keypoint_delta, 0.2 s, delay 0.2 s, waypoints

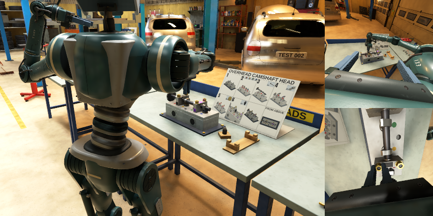R 135 401 1343, 0 100 0, -71 0 -71, 16. L -329 23 1158, 94 31 16, 17 0 -99, 110. Base. Camera 554, 0 35 94, 100 1 0

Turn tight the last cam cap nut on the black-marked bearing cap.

R498500501513500497487500501 L499499500 B500500500
